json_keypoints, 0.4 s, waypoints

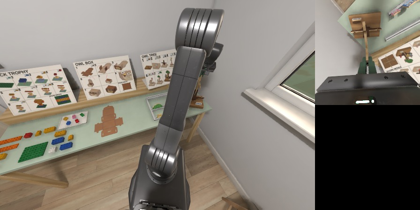R 636 -248 290, 42 -4 -91, 10 100 0, 5. Base. Camera -89 7 711, 68 7 -73, 10 -100 0
{"arm": {"points": [585.5, -242.5, 399.3, 634.6, -260.2, 290.5, 637.0, -234.9, 290.4]}, "base": [0.0, 0.0, 0.000]}

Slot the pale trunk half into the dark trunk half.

{"arm": {"points": [585.5, -243.1, 343.7, 634.9, -258.0, 234.9, 636.8, -238.1, 234.9]}, "base": [0.0, 0.1, 0.000]}
